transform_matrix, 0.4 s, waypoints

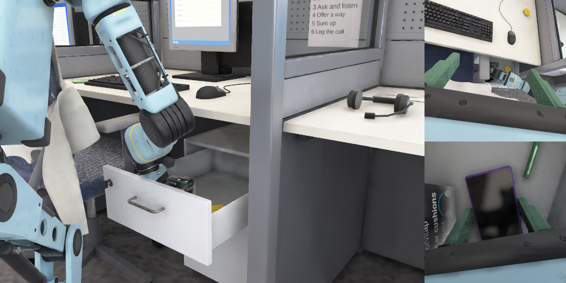R 304 -371 17, -13 -33 -93, -93 37 0, 71. L 415 -40 729, 32 -70 -63, -77 -58 26, 110. Camera -755 -415 530, 96 -9 -28, -10 -100 -1
right matrix: -0.341 -0.931 -0.134 0.304 -0.870 0.366 -0.331 -0.371 0.357 0.004 -0.934 0.017; gripper: 0.071
left matrix: 0.550 -0.770 0.323 0.415 -0.405 -0.584 -0.703 -0.040 0.730 0.256 -0.633 0.729; gripper: 0.110

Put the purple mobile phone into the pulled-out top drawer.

right matrix: -0.338 -0.930 -0.142 0.305 -0.869 0.366 -0.332 -0.371 0.361 0.012 -0.933 0.017; gripper: 0.083
left matrix: 0.550 -0.770 0.323 0.416 -0.405 -0.584 -0.703 -0.040 0.730 0.256 -0.633 0.729
